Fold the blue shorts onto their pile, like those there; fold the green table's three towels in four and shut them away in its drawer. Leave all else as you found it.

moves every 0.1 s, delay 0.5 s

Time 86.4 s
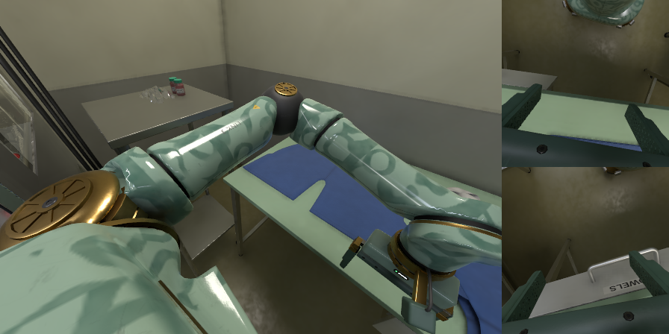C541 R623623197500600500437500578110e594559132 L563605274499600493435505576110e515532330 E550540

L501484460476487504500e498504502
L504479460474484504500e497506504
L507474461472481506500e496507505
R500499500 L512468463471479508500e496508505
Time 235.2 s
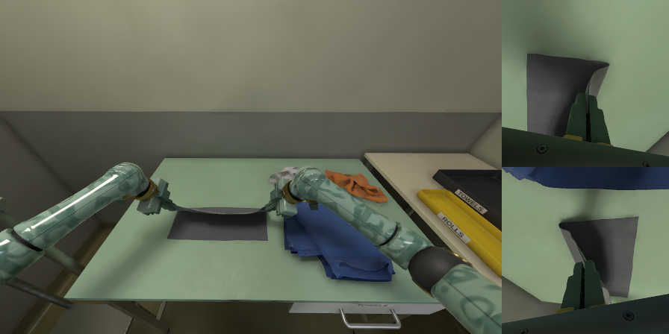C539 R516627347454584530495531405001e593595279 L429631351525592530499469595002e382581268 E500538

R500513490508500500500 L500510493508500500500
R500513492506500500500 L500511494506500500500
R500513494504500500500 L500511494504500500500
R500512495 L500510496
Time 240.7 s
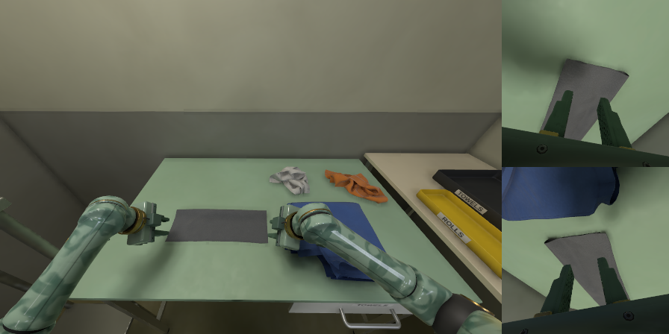C539 R519629331466583544475537410032e594604267 L428631334519588543478462590033e396607247 E500538

R505486504489514499500 L502489508491487498500
R506486504489514499500 L503489510491487497500
R507486506489513498503 L503490511491487497504
R507485507488513499500 L504490513490487497500
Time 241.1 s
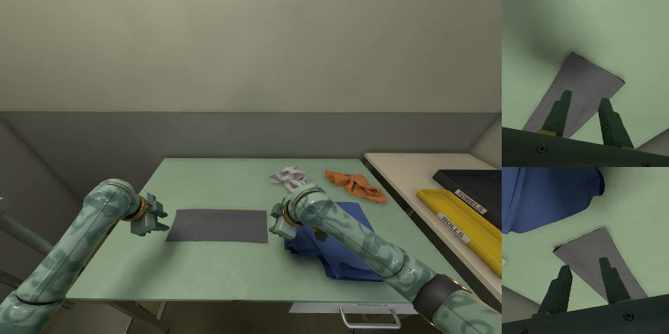C539 R521623331476590535458523412036e590600275 L429626336514593533460475588036e396604256 E500538

R506486507489513499500 L504491514491488498500
R504491505493509499500 L503493509495493499500
hold
R500499499 L500499499
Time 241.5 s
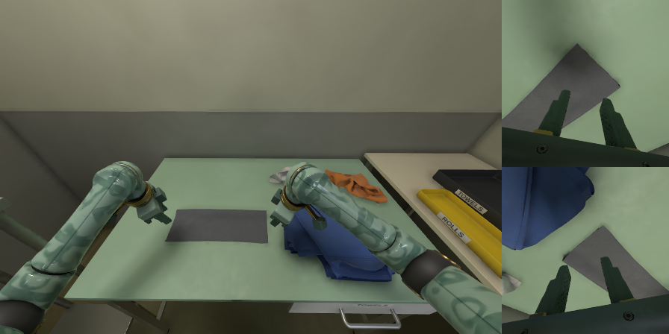C539 R523617333483596524441510420040e588593284 L430621339512597522443488582040e396598267 E500538

hold
hold
hold
R501500499
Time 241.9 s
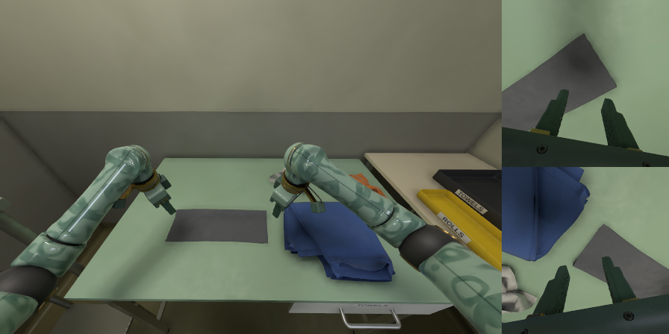C539 R525612336488599512428500431043e587583291 L432618344512598512431500572044e397591276 E500538

L501500500
hold
hold
L500499499
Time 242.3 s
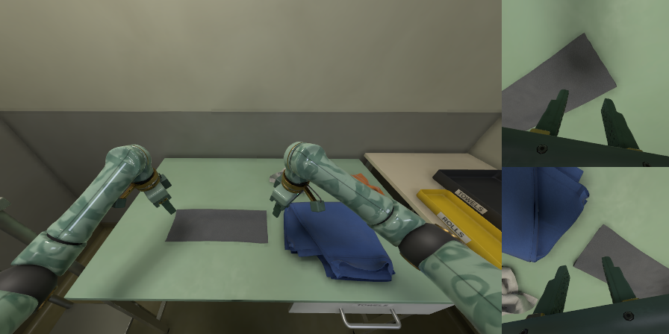C539 R525612336488599512428500431043e587583291 L432618344512598513431499572044e397591276 E500538

hold
L499502500499496500500
L497508502498489501500e504503501
L496512502497484501500e506503501
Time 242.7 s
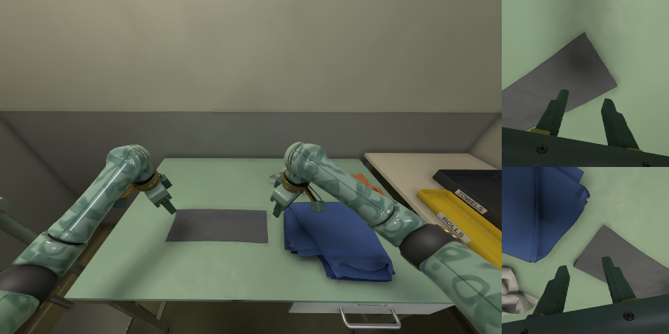C539 R526612336488599512428500431043e587584291 L432618345512598513431499572044e398592276 E500538

L496513502496482502500e505502502
L496513502496482502500
L497514502497482501500
L497514502497482501500
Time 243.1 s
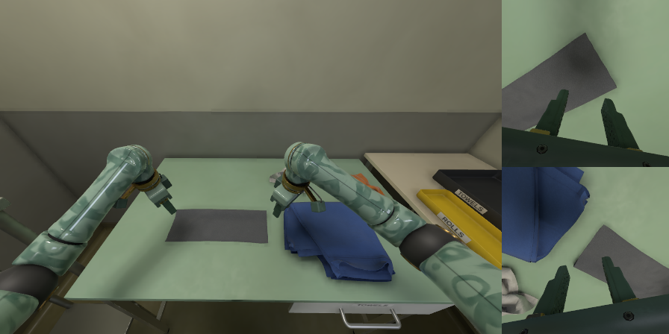C539 R526612336488599512428500431043e587584291 L432619345512599512428500569044e397591277 E500538

L497514501496483502500
L497515501496483502500
L498515501497482502500
L499515500497482502497
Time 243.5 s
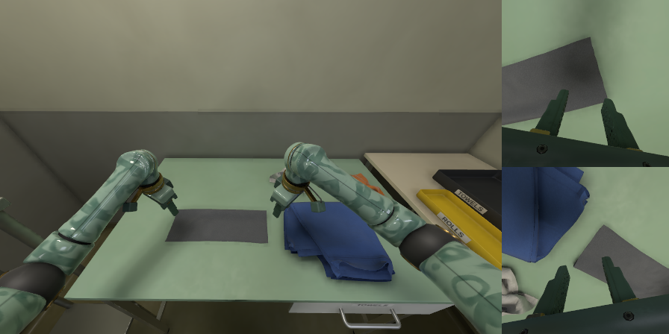C539 R526612336488599512428500431043e587584291 L430625346507599509412502548044e400592277 E500538

L499515500497483502500e509505502
L500516500498487501500
L500518500
L500519500500498500500
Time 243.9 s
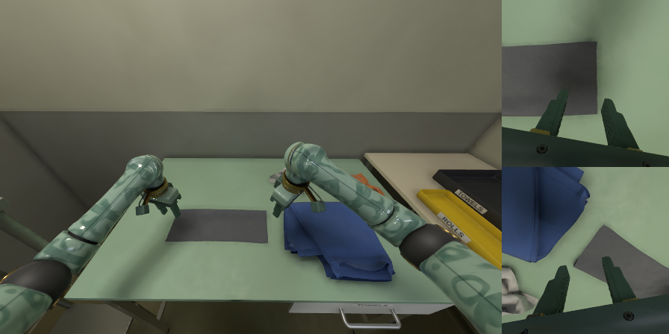C539 R526612336488599512428500431043e587584291 L429631347503600504403501524044e402593278 E500538

L500518499
L500515499
L500511499
L500509499
